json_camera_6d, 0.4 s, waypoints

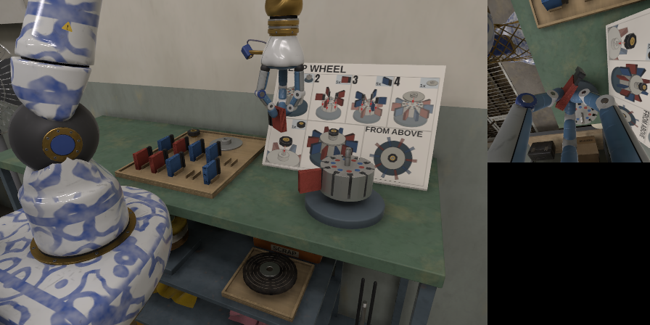R 80 -112 694, 3 91 41, 93 -17 32, 7, tips 0 -17 146, 8 5 144, -5 6 145. Base. Camera 411, -5 -90 -43
{"arm": {"position": [0.080, -0.112, 0.694], "rotation": [-0.366, -0.369, 0.854, 0.930, -0.171, 0.325], "gripper": 0.007, "thumb": [0.000, -0.017, 0.146], "index": [0.008, 0.005, 0.144], "middle": [-0.005, 0.006, 0.145]}, "base": [0.000, 0.000, 0.000]}

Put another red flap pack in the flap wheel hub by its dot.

{"arm": {"position": [0.222, -0.093, 0.638], "rotation": [-0.767, -0.236, 0.597, 0.641, -0.312, 0.701], "gripper": 0.000, "thumb": [0.000, -0.002, 0.139], "index": [0.004, -0.002, 0.141], "middle": [0.000, -0.008, 0.139]}, "base": [0.000, 0.000, 0.000]}
